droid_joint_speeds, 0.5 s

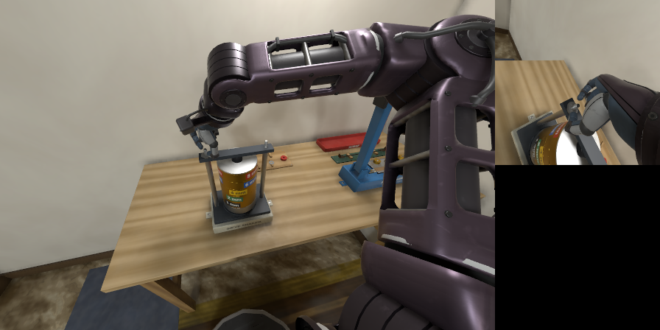R joints 133 39 -109 119 92 -62 60, 453 -45 262, 0 1 -100, 92 38 0, 15, tips 14 20 91, 15 58 92, 5 37 55, -8 34 49, -18 34 44. Torso joints 573. Base. Head -20 42. Camera 130 -31 501, 70 -25 -67, -34 -94 0

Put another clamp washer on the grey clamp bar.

[0.10, -0.02, 0.06, -0.15, 0.21, -0.09, -0.16, 0.81, 0.000, 0.000, 0.000, -0.002, 0.002, 0.000, 0.000, 0.000, 0.008, 0.000, -0.001, 0.005, -0.001, 0.000, 0.004, 0.002, 0.000, 0.000, 0.000, 0.00, 0.00]
